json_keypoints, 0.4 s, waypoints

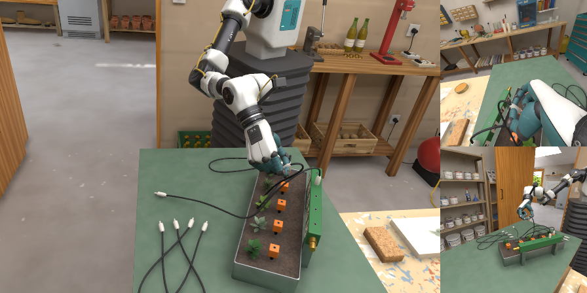R 599 -469 221, 44 55 -71, 71 -70 -9, 0, tips 17 36 105, 18 57 108, 7 45 62, -10 43 56, -22 42 51. Base. Camera 1024 -1020 701, -66 52 -54, 57 82 9
{"arm": {"points": [545.3, -534.4, 306.4, 591.4, -461.8, 222.2, 605.8, -475.9, 220.3], "thumb": [17.1, 35.8, 105.4], "index": [18.5, 56.9, 107.8], "middle": [6.8, 45.1, 62.1], "ring": [-10.0, 43.5, 55.9], "little": [-22.5, 42.3, 51.1]}, "base": [0.0, 0.0, 0.000]}

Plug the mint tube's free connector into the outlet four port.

{"arm": {"points": [596.8, -503.6, 255.5, 662.7, -419.7, 199.7, 677.1, -433.6, 199.4], "thumb": [20.2, 55.2, 93.7], "index": [23.4, 37.1, 93.0], "middle": [6.8, 44.3, 61.8], "ring": [-10.1, 43.5, 55.9], "little": [-21.4, 41.5, 50.5]}, "base": [0.1, 0.0, 0.000]}
